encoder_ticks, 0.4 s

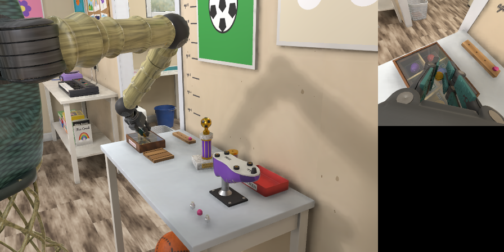R joints 95 7 47 88 34 47 113, 895 98 836, 71 11 -69, 14 -99 -1, 19. Torso joints 749. Base. Camera -407 -877 1344, 84 46 -29, 48 -88 -3
3132,2133,2579,3045,2440,2585,3333,19,749,0,0,2048

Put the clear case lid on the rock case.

3123,2133,2579,3043,2416,2596,3347,0,749,0,0,2048
